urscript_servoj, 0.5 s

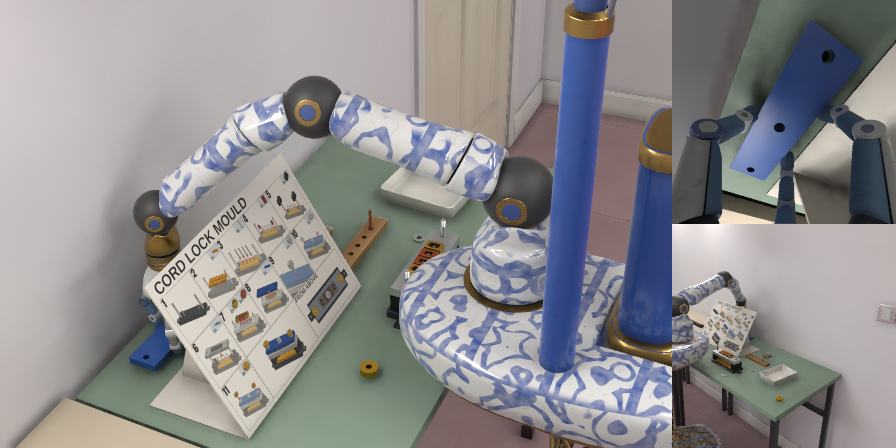R joints -8 65 20 68 -24 51 -148, 615 190 24, 0 0 -100, -100 -1 0, 73, tips 0 -40 149, 40 27 147, -37 26 148. Torso joints 584. Base. Camera -340 1253 1209, 41 -71 -57, -88 -47 -5
servoj([-0.1396, 1.1359, 0.3490, 1.1851, -0.4134, 0.8822, -2.5856])
rq_move(124)
set_thumb([0.000, -0.040, 0.149])
set_index([0.040, 0.027, 0.147])
set_middle([-0.037, 0.026, 0.148])
set_torso([0.584])
set_base([0.000, 0.000, 0.0000])

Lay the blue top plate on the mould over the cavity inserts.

servoj([-0.1297, 0.9456, 0.3566, 1.2187, -0.3381, 1.0269, -2.5688])
rq_move(152)
set_thumb([0.000, -0.020, 0.145])
set_index([0.038, 0.019, 0.147])
set_middle([-0.031, 0.013, 0.146])
set_base([0.000, 0.000, 0.0001])
